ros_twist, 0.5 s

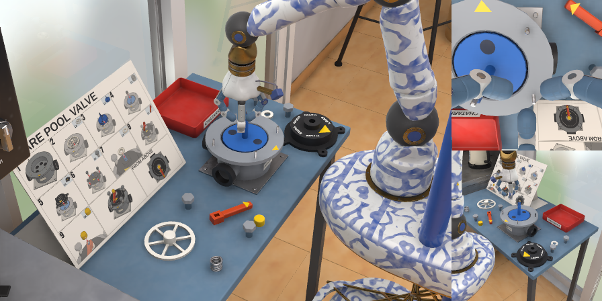R 426 111 179, 0 0 -100, 51 86 0, 28, tips 0 -22 133, 19 11 133, -18 11 133. Base. Camera -188 1262 1195, 38 -66 -64, -87 -49 0

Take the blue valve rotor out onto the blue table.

twist: {linear: {x: 0.031, y: -0.100, z: -0.021}, angular: {x: 0.00, y: 0.00, z: 0.00}}
gripper: {position: 0.027}
thumb: {thumb_x: 0.000, thumb_y: 0.000, thumb_z: 0.000}
index: {index_x: 0.000, index_y: 0.000, index_z: 0.000}
middle: {middle_x: 0.000, middle_y: 0.000, middle_z: 0.000}
cmd_vel: {linear: {x: 0.000, y: 0.000}, angular: {z: 0.000}}
